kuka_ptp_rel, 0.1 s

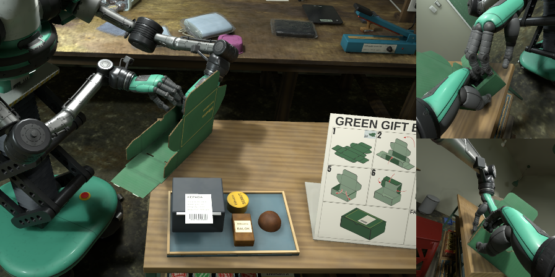R joints 60 10 -85 107 -28 -85 81, 498 132 885, 67 10 -73, 73 11 68, 45, tips 15 14 124, 19 69 124, 4 79 125, -12 80 122, -28 82 109. L joints 65 23 -35 63 82 -101 -80, 564 137 850, -1 -3 -100, 30 95 -3, 5, tips 15 -39 123, 21 -60 125, 4 -57 125, -12 -55 121, -27 -56 109. Torso joints 204. Base. Camera 976 -828 1639, -27 72 -64, 92 39 6

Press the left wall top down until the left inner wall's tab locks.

R: PTP_REL {A1 -0.15, A2 0.18, A3 -0.11, A4 0.00, A5 -0.17, A6 0.12, A7 0.17}
R: GRIP(29.0)
R: SET_index({index_x 0.4, index_y 2.0, index_z 0.3})
L: GRIP(0.0)
